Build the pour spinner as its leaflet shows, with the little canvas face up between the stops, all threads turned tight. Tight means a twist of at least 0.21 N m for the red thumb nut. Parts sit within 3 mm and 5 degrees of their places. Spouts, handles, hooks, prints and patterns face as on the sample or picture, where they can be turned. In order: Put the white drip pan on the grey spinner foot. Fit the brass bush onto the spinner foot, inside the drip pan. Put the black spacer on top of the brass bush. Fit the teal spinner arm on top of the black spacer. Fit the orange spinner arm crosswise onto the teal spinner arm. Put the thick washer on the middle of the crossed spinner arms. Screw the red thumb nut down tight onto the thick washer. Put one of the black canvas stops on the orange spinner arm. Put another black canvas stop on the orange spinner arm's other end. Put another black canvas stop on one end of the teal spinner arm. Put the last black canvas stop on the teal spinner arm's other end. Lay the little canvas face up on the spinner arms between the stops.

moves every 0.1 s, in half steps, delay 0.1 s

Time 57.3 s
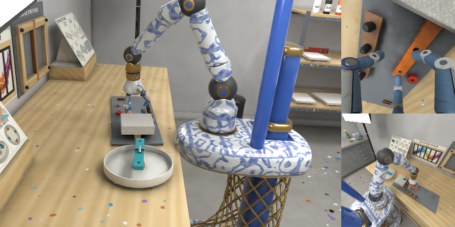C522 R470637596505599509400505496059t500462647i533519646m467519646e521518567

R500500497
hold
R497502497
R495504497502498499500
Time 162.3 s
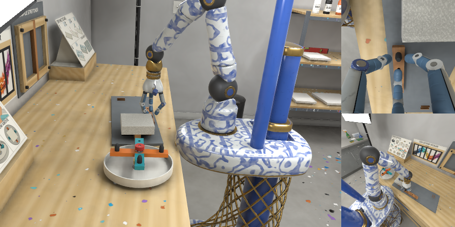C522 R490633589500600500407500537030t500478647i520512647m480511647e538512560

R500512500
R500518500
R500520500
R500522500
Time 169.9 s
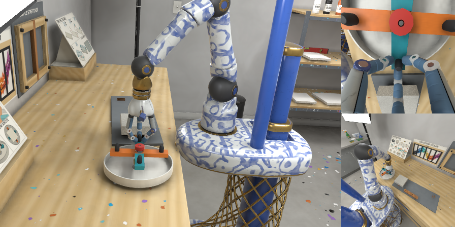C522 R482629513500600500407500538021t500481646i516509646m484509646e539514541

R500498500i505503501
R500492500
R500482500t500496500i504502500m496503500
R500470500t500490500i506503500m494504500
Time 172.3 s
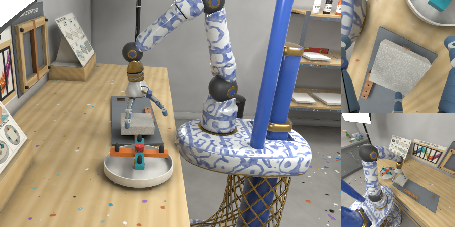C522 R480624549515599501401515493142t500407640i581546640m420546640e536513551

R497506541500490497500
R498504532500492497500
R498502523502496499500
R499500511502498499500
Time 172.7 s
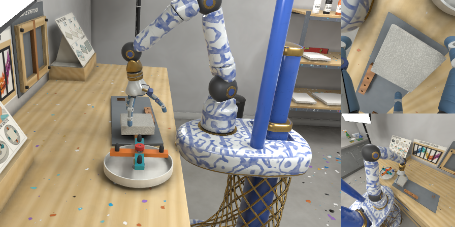C522 R480626558518598502403518485142t500407640i581546640m420546640e533514552

hold
hold
R499504498
R497506497
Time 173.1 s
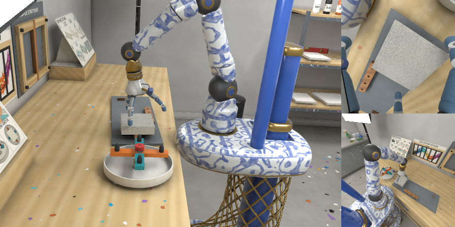C522 R480626559518598503403518484142t500407640i581546640m420546640e532514552

R499508498
R499510498
R500516500
R500526500
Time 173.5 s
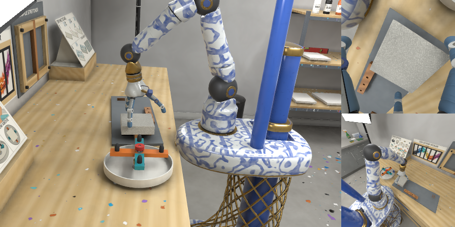C522 R479628559518598503403519484142t500407640i581546640m420546640e531515551

R500530500
R500530500
R500518500
hold
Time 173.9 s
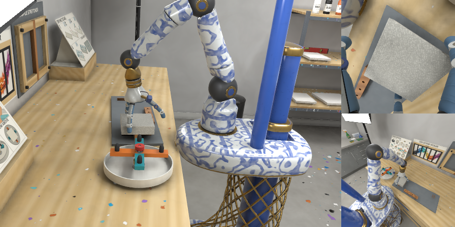C522 R479634559518598503403519484142t500407640i581547640m420546640e527516550

R500500500
Rt500503502i498499502m501499501
Rt500509505i493496505m506497504
Rt500512507i489494507m509495507
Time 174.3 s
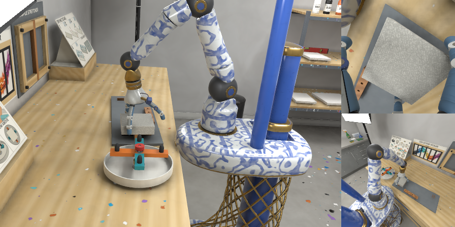C522 R479635559518598503403518484142t500408641i580546641m420546640e526517550

Rt500510505i488493505m509495506
Rt500507503i497498501m498501499
Rt500505501i501502499m498502498
Rt500505500
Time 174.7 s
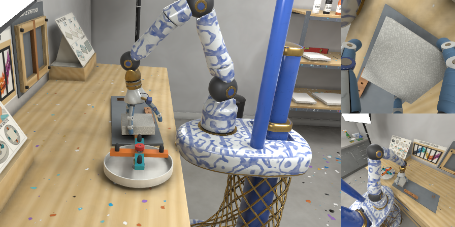C522 R479634559518598503403518484142t500420647i573541645m423543643e526517550

Rt500505500
Rt500505500i502501499
Rt500509500
hold
hold
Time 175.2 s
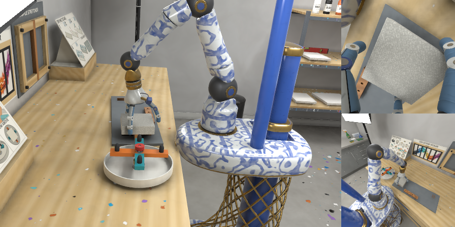C522 R479635559518598503403518484142t500428647i576544643m422545642e526517550

Rt500503500
Rt500503500
hold
Rt500502500
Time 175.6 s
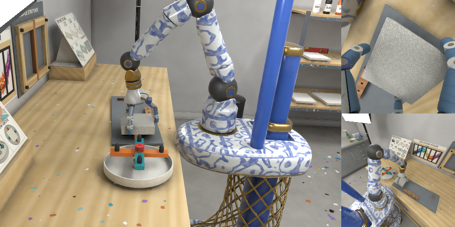C522 R479635559518598503403518484142t500436647i576544643m422545642e526517550

Rt500502500
hold
hold
Rt500501500
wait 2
Rt500492500i498499501m503498501
Rt500496501i491495504m509495504
Rt500495500i496498503m504498503
Rt500505499i502501499m497502498
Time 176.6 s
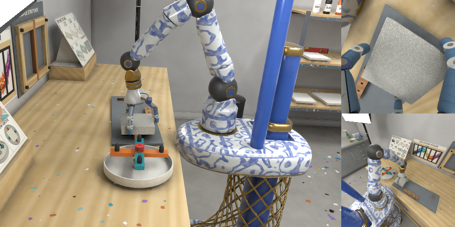C522 R479635559518598503403518484142t500433647i574543644m425543643e526517550

Rt500504499m496503498
hold
Rt500501500
Rt500501500
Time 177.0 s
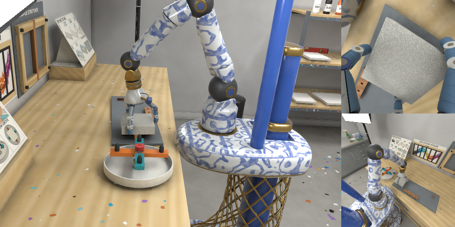C522 R479635559518598503403518484142t500438647i576544643m421545642e526517550

Rt500502500
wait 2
Rt500501500
hold
Rt500495501i498499501m503498502
Rt500497501i490495504m511494505
Rt500505502i482490507m519489508
Rt500511501i479488507m522488507
Rt500510501i481490506
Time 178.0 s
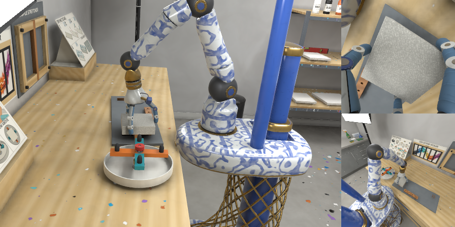C522 R479634559518598503403518484134t500439648i571539646m427540645e526517550

Ri482493505
hold
Rt500508500i482495505m515495505
hold
Rm516495505
R500500500
R500490500
R502478499
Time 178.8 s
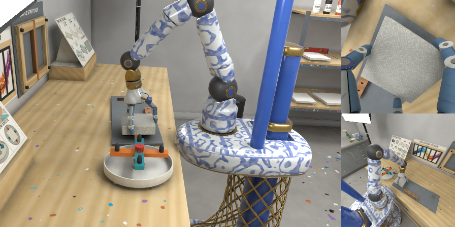C522 R479634559518598503403518484130t500440648i570537646m429538645e527516550

R502458490
R501444476
R504438448500502500500i484496504
R508444424500504500500
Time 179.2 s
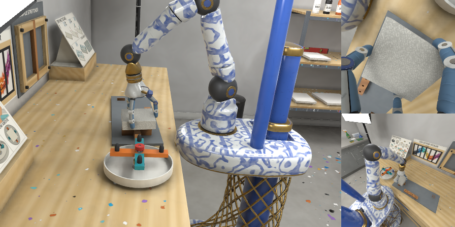C522 R479626556518598503403518484128t500441648i569536647m430537646e532514552

R510456407500504500500
R512470400
R511480396499504498500
R511486396
